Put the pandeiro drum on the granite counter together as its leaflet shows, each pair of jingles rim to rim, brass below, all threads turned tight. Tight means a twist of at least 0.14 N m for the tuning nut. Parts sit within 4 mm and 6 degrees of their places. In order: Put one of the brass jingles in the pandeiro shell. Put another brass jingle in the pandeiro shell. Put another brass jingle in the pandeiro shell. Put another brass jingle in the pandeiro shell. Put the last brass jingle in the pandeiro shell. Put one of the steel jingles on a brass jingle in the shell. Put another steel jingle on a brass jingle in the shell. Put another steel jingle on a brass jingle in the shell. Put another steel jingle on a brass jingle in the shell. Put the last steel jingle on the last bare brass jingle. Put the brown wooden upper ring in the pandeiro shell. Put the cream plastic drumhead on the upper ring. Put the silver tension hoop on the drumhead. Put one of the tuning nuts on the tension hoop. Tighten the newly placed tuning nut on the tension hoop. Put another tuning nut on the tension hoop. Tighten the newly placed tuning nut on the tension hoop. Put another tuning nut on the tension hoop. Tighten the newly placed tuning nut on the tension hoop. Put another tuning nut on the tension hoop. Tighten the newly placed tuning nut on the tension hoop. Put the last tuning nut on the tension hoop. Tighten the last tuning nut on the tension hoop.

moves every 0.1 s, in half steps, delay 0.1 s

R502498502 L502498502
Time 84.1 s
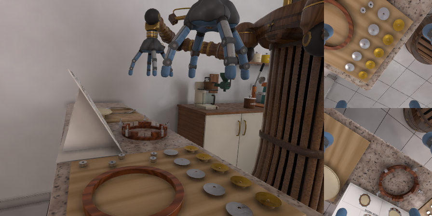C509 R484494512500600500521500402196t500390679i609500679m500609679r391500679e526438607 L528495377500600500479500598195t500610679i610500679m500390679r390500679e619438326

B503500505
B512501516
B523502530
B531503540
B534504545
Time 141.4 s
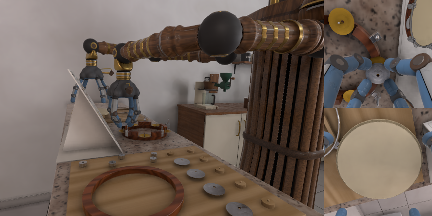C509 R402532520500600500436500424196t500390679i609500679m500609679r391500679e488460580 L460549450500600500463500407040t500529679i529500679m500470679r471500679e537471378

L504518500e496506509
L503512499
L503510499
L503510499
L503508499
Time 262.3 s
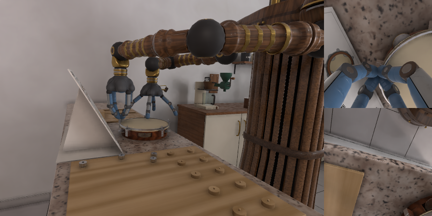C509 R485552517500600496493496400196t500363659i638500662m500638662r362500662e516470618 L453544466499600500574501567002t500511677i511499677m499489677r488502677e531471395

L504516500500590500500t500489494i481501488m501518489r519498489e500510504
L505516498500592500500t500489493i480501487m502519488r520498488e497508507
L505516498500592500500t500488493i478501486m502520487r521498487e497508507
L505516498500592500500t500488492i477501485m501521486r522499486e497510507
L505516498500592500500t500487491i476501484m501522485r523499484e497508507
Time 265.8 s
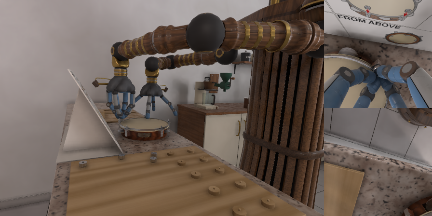C509 R485552517500600496493496400196t500363659i638500662m501638661r362500662e516470618 L453544466500600500402500520005t500512676i509490675m493488676r488503676e530468395

Li512504504m504490503
Lt500504501i507507502m504495502
hold
L503498499m502499500
hold
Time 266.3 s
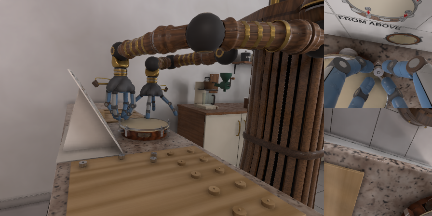C509 R485552517500600496493496400196t500363659i638500662m500638662r362500662e516470618 L453544466500600500402500521028t500524679i524500679m500477679r477500679e530467395

hold
Rm499492505 L503500499
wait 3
Rm500492505 L503488499
L503478497500496500500
L512474483500478500500
L521476466500460500500
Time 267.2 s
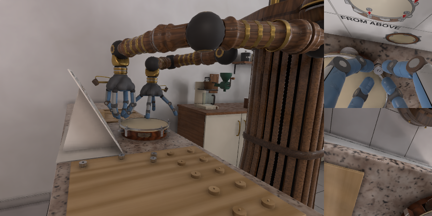C509 R485552517500600496494496400196t500363659i638500662m500638662r362500662e516470618 L453541465500600500402500519028t500524679i524500679m500476679r476500679e530466395

L532482446500448500500e517490446
L539492434501440498500e524492434
L542496429501438498500
L541496426500438500500
L543498425500438500500e534500432
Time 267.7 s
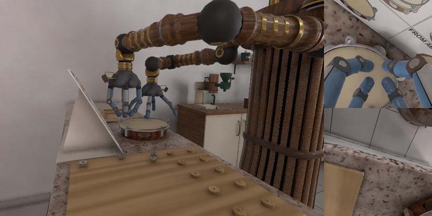C509 R485552517500600496494496400196t500363659i638500662m500638662r362500662e516470618 L462538451499600500405499470028t500524679i524500679m500476679r476500679e537464377

L543498427501438498500
L543498427501440498500
Rm500493505 L543498427501440498500
L543500425501438498500e542504444
L543502427499438497500e546498444
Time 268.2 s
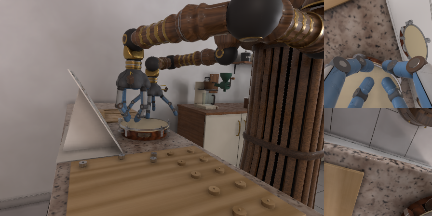C509 R485552517500600496494496400196t500363659i638500662m500638662r362500662e516471618 L473538430499600500439499421028t500524679i524500679m500476679r476500679e549465357

L543508427501438498500e547502446
L543512427501440498500
Rm501492505 L543512427499440497500
L542516429499438497500e550514456
L540518432501438498500e551512459
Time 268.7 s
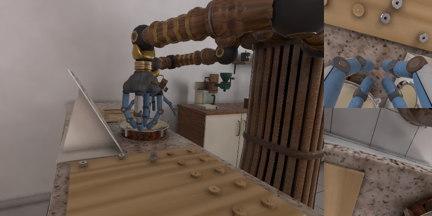C509 R485552517500600496494496400196t500363659i638500662m500639661r362500662e516470618 L485540410499600500494500400028t500524679i524500679m500476679r476500679e564466341

Rm500492505 L539518436500440500500e549512462
L534516443500440500500e544514469
L526512455501440498500e534514478
L518508469501448498500e524506484
L513506480498460499500
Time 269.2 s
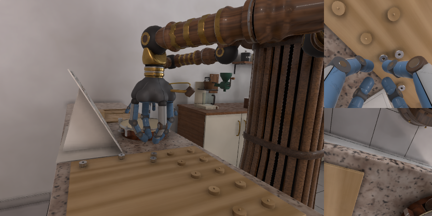C509 R485552517500600496493496400196t500363659i638500662m500638662r362500662e516470618 L494545394499600500552501414028t500524679i524500679m500476679r476500679e577469331

L508500491498478499500
hold
hold
hold
L501514498
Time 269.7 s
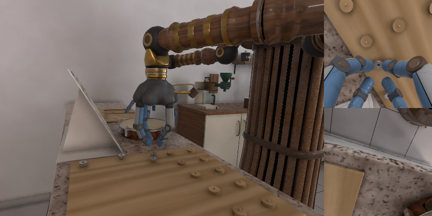C509 R485552517500600496494496400196t500363659i638500662m500638662r362500662e516470618 L495545391500600500567500426028t500524679i524500679m500476679r476500679e580470329

Rm501493505 L499530497
L501536498
L503532499
Rm500493505 L502524501
L502518501
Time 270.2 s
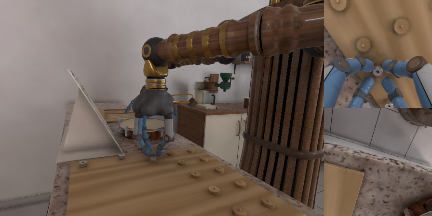C509 R485552517500600496493496400196t500363659i638500662m500639661r362500662e516470618 L495553391500600500567500426028t500524679i524500679m500476679r476500679e579474330

hold
L503502499
Rm500492505
hold
Lt500497500i497500500m500503500r503500500
Lt500495500i495500500m500505500r505500500
Lt500495500m500505500
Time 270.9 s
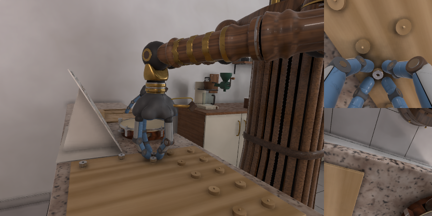C509 R485552517500600496494496400196t500363659i638500662m500638662r362500662e516470618 L495555391500600500567500426026t500522679i523500679m500477679r477500679e580476330

Lt500495500i495500500m500505500r505500500
Lt500495500i495500500m500505500r505500500
Lt500495500i495500500m500503500r505500500
Lt500498499i498500499m500503499r503500499
Lt500495497i493500496m500508496r507500496
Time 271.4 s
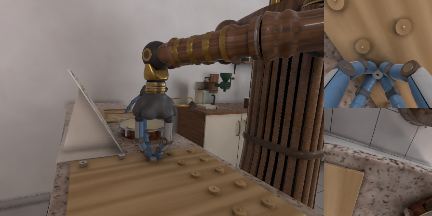C509 R485552517500600496494496400196t500363659i638500662m500638662r362500662e516470618 L495555391500600500567500426016t500517680i518500680m500482680r482500680e580476330

Lt500493496i490500494m500511494r510500494
L503492499t500494496
L503484499500496500500i491499495m499510494r508501495
L502476501500480500500e496484500
L501470503500460500500m499509495
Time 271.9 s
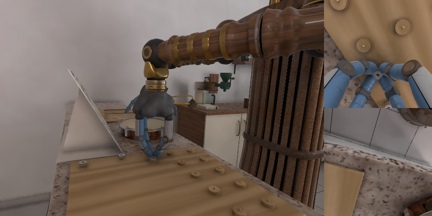C509 R485552517500600496494496400196t500363659i638500662m500638662r362500662e516470618 L495553391500600500570500428014t500517679i517501679m501483679r483500679e580475330

L496462509500446500500
L490460518500438500500
L484466526500436500500e473490517
L479472534500434500500e464488523
L477478538500434500500e462496527
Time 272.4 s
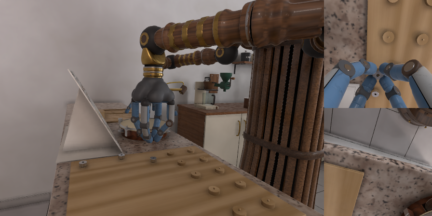C509 R485552517500600496493496400196t500363659i638500662m500638662r362500662e516470618 L492544396500600500597500476014t500517679i517500679m500483679r483500678e576471332

L477480538500434500500e461498529
Rm500493505 L476482540500434500500e460498531
L476486540500436500500e463498530
L475488542502436501500e465502531
Rm500493505 L475488542501434503500e464500532
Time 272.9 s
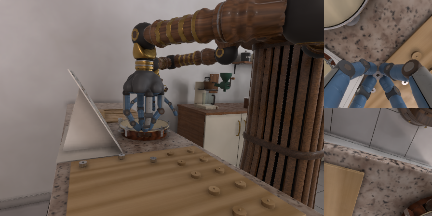C509 R485552517500600496494496400196t500363659i638500662m500639661r362500662e516470618 L485539407500600500592500539014t500517679i517500679m500483679r483500678e566470339

L476490540499434502500
L476492540500434500500
L475494542502434501500
L475494542499434502500e466502538
L475494542499434502500e465496539
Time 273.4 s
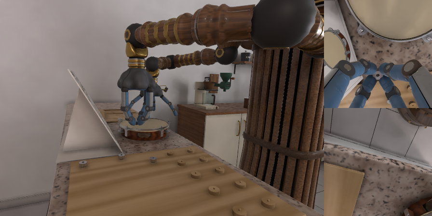C509 R485552517500600496494496400196t500363659i638500662m500639661r362500662e516470618 L477537419500600500550500587014t500517679i517500679m500483679r483500678e556471349

Rm499492506 L475494542500436500500e467500540
L476496540500436500500e470502539
L477496538499434502500e473500536
Rm500491506 L482496531499434502500e478500532
L487496525501436503500
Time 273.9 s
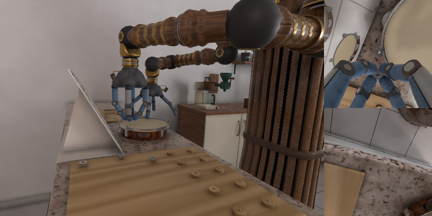C509 R485552517500600496494496400196t500363659i638500662m500639661r362500662e516470618 L470536430500600500488500599014t500517679i517500679m500483679r483500678e547470359

L490498518501446503500
L495498511500458500500
Rm500491506 L498498506500476500500
hold
hold
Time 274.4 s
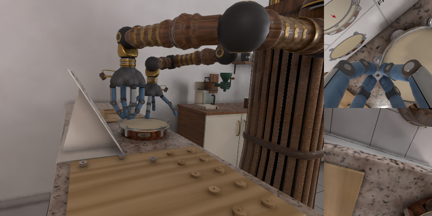C509 R485552517500600496494496400196t500363659i638500662m500639661r362500662e516470618 L467536434500600500451500587014t500517679i517500679m500483679r483500678e545471364

hold
L500508500500498500500
L495516502500496500500
L497522501e497510507
Rm500491506 L501522498e498506504
L502516496
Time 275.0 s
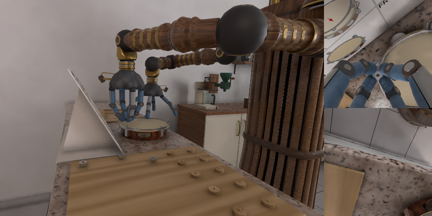C509 R485552517500600496494496400196t500363659i638500662m500639661r362500662e516470618 L466539434500600500450500586014t500517679i517500679m500483679r483500678e544472365

Rm500490506 L503510499
L503508499
L503508499
L503510499
L503510499
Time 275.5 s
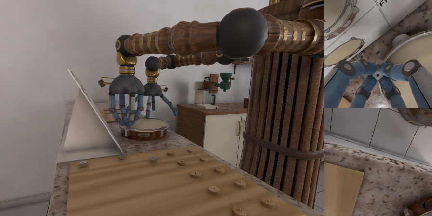C509 R485552517500600496494496400196t500363659i638500662m500638662r362500662e516470618 L466543434500600500450500586014t500517679i517500679m500483679r483500678e544474365

L503508499
Rm500492505 L503506499
hold
hold
hold
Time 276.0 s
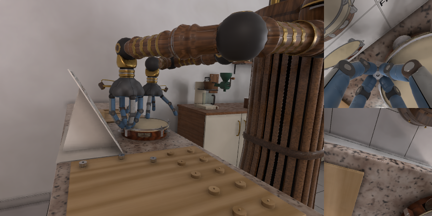C509 R485552517500600496494496400196t500363659i638500662m500638662r362500662e516470618 L466545434500600500450500586014t500516678i517500679m500483679r483500679e544475365

L503498499500538500500
L503500499500578500500e496492505
Rm500493505 L503500499500592500500
L503498499500592500500e496492505
L503498499500592500500
